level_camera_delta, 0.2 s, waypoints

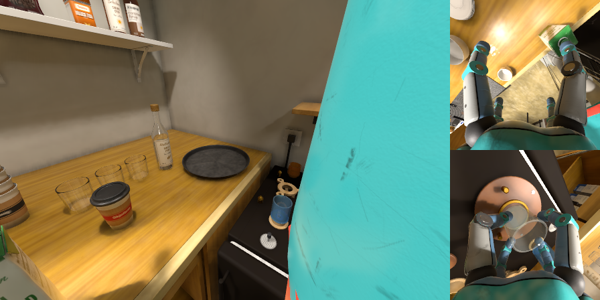R 294 370 251, -42 90 -9, -77 -30 56, 55, tips 0 -35 123, 35 0 123, 0 34 123, -34 0 123. L -395 16 34, 0 100 0, 53 0 85, 126, tips 0 73 123, 73 0 123, 0 -73 123, -73 0 123. Base. Head -58 25. Camera 444, 0 42 91, 100 0 0

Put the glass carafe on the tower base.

R499514500499500501485t500507498i483506495m499482495r517504495 B500500500
